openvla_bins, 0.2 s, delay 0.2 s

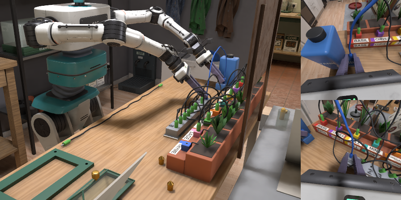R 242 -23 1368, 69 70 17, -17 38 -91, 20. L 372 -106 1577, 63 78 0, -41 33 -85, 20. Base. Camera 1412, 2 -92 -38

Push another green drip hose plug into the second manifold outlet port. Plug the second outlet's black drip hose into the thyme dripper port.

125 124 127 128 128 128 40 125 124 128 128 128 128 40 128 128 128
